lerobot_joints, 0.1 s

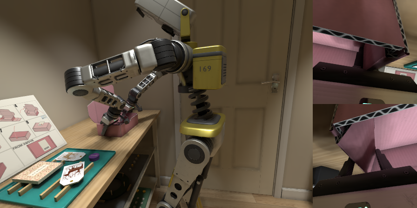R joints 85 23 -119 93 46 -48 82, 528 -68 837, 51 12 -85, -23 97 0, 56. L joints 75 34 -112 105 33 -70 105, 478 151 822, 53 12 -84, -23 97 0, 9. Torso joints 442. Base. Camera -210 703 1141, 50 -84 -20, -86 -50 -6
{"right_j1.pos": 85.1, "right_j2.pos": 23.2, "right_j3.pos": -119.0, "right_j4.pos": 92.5, "right_j5.pos": 46.2, "right_j6.pos": -48.1, "right_j7.pos": 81.6, "right_grip.pos": 51, "left_j1.pos": 75.1, "left_j2.pos": 34.3, "left_j3.pos": -111.5, "left_j4.pos": 105.1, "left_j5.pos": 33.0, "left_j6.pos": -70.0, "left_j7.pos": 105.2, "left_grip.pos": 8, "t1.pos": 442.2, "forward.pos": 0.0, "left.pos": 0.0, "turn_left.pos": 0.0}

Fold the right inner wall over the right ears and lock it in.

{"right_j1.pos": 84.8, "right_j2.pos": 23.0, "right_j3.pos": -119.0, "right_j4.pos": 92.1, "right_j5.pos": 45.4, "right_j6.pos": -48.2, "right_j7.pos": 81.9, "right_grip.pos": 51, "left_j1.pos": 74.2, "left_j2.pos": 33.9, "left_j3.pos": -112.3, "left_j4.pos": 104.7, "left_j5.pos": 30.0, "left_j6.pos": -70.2, "left_j7.pos": 106.7, "left_grip.pos": 7, "t1.pos": 441.6, "forward.pos": 0.0, "left.pos": -0.1, "turn_left.pos": 0.0}
